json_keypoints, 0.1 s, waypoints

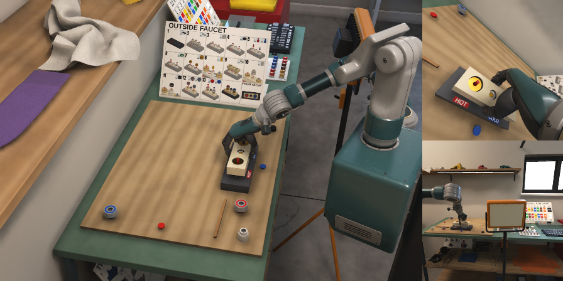R 514 -245 81, 0 0 -100, 94 34 0, 53, tips 15 12 125, 24 79 125, 6 80 125, -10 43 56, -22 42 51. Base. Camera -121 940 1152, 42 -67 -60, -85 -53 0
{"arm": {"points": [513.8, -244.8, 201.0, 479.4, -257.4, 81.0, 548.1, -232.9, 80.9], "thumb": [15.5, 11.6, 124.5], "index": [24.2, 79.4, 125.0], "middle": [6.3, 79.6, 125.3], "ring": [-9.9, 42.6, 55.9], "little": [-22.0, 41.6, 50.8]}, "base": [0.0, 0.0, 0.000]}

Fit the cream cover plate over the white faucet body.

{"arm": {"points": [514.0, -243.0, 200.0, 486.2, -255.0, 80.2, 541.4, -234.7, 79.8], "thumb": [17.2, 30.6, 122.5], "index": [22.6, 69.5, 123.9], "middle": [6.3, 70.5, 123.0], "ring": [-10.0, 41.7, 56.9], "little": [-21.6, 41.7, 50.8]}, "base": [0.0, 0.1, 0.000]}
